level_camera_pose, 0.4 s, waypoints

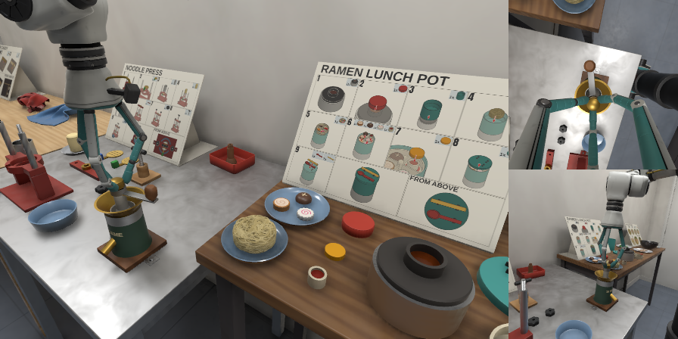R -257 277 469, 0 100 0, -80 0 -60, 19, tips 0 -15 198, 14 7 199, -14 8 199. Camera 441, 0 47 88, 100 0 0
R436569367500600500420500440019t500500500i500500500m500500500

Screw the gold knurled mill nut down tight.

R436569367500600500403500526004t500521492i470484486m527485488
